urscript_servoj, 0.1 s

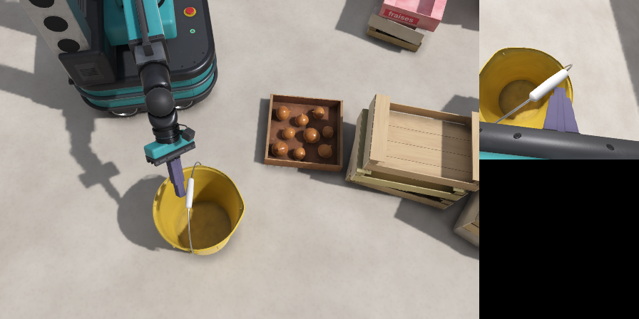R joints 84 96 49 -2 -57 149, 112 -731 393, 3 -63 -78, -80 -48 36, 0. Torso joints 26. Camera 221 -1122 1452, 6 40 -91, 99 -15 0
servoj([1.4732, 1.6684, 0.049, -0.0422, -0.9898, 2.6034])
rq_move(255)
set_torso([0.026])

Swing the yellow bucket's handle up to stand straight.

servoj([1.4511, 1.6694, 0.050, -0.0747, -0.9920, 2.6051])
